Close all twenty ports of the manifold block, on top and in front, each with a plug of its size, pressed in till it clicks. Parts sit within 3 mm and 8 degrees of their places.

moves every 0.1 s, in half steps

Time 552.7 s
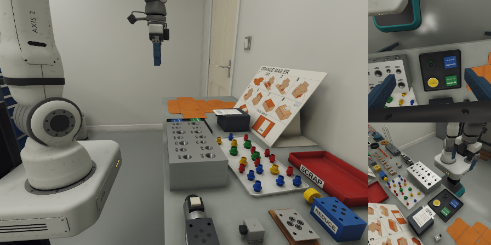C520 R479506440501600501491499600110e426435365

R500500500500500500460
R511504485500500500460
R529512461500500500460
R544522438500500500460
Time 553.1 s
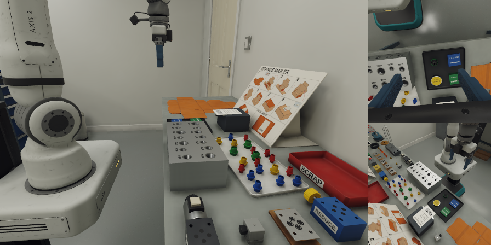C520 R483508434500600501491499600084e425435364

R554532425500500500460
R557538422500498500460
R559542420500498500460
R559544420500500500465
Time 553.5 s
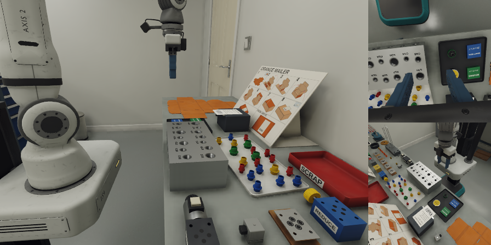C520 R494516420500600501490499599053e425435362

R559544420
R557544421
R557546421498498498500
R557548422
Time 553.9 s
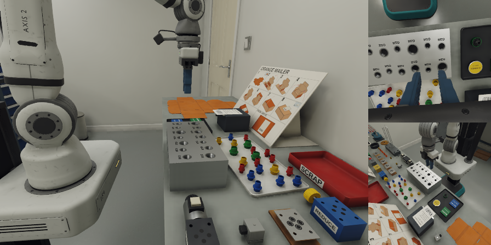C520 R508527401500600501490499599027e429435364

R557548422
R557548421
R557548421
R557548422
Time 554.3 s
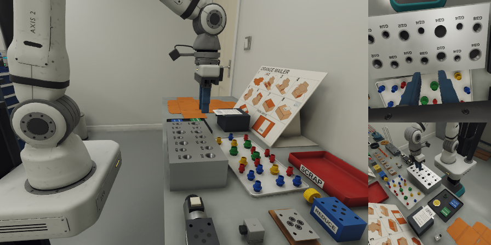C520 R520537384500600501490499599027e439436365

R558548424
R558550424500498500500
R557552422
R557552422498498498500
